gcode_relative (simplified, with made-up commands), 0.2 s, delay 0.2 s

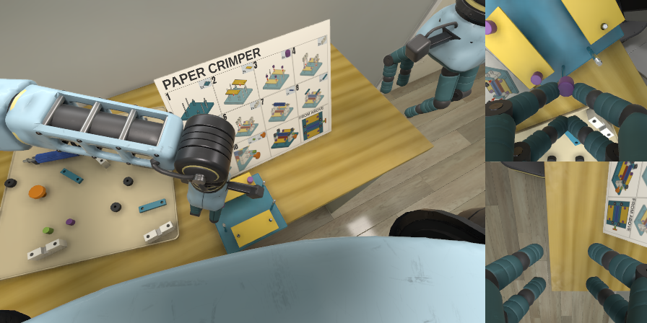R 323 -343 305, 0 0 -100, 97 24 0, 40, tips 19 -28 131, 19 28 131, -19 28 131, -19 -28 132. L 274 16 127, 3 9 -100, -90 43 1, 8, tips 18 12 130, 19 -13 130, -19 -4 131, -19 7 131. Base. Head -13 63. Camera 114 -16 602, 44 -10 -89, -22 -98 0

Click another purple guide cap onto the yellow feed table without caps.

T1 G91 G1 X0.0 Y0.0 Z0.0 A0.0 B0.0 C0.0 S39.6
T2 G91 G1 X-9.9 Y-30.3 Z-16.1 A0.0 B-0.2 C-6.5 S0.0
